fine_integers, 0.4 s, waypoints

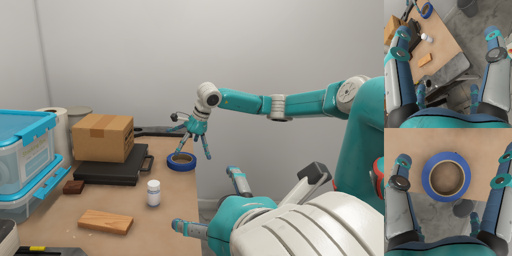R 463 -521 84, 29 -15 -94, -50 -87 -1, 126, tips 0 -73 123, 93 0 111, 0 72 123, -93 0 111. L 417 60 241, -1 -81 -59, -100 1 0, 126, tips 0 73 123, 73 0 123, 0 -73 123, -73 0 123. Camera 493 325 480, -5 -93 -36, -100 3 6
46325,-52121,8406,29225,-7801,5034,12610,0,-7264,12318,9307,0,11134,0,7236,12328,-9333,0,11112,41716,6003,24051,16475,-16575,8406,12610,0,7274,12311,7282,0,12307,0,-7282,12307,-7281,0,12307

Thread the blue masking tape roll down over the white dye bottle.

47835,-53137,4219,29495,-7846,3734,12610,0,-7257,12321,9605,0,10843,0,7235,12329,-9619,0,10831,41763,6008,24048,16478,-16573,8407,12610,0,7274,12311,7282,0,12307,0,-7282,12307,-7282,0,12307
